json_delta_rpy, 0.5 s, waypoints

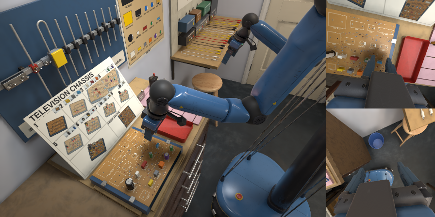R 456 -159 117, 30 0 -96, 0 -100 0, 94. L 427 522 123, 25 6 -97, 21 -98 -1, 31. Base. Camera 64 842 707, 49 -53 -69, -76 -64 -4

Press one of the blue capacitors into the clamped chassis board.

{"right": {"position": {"x": 0.0, "y": -0.1, "z": 0.0}}, "left": {"position": {"x": 59.7, "y": -174.9, "z": -3.5}, "rotation": {"roll": -0.3, "pitch": -0.1, "yaw": 0.0}}}
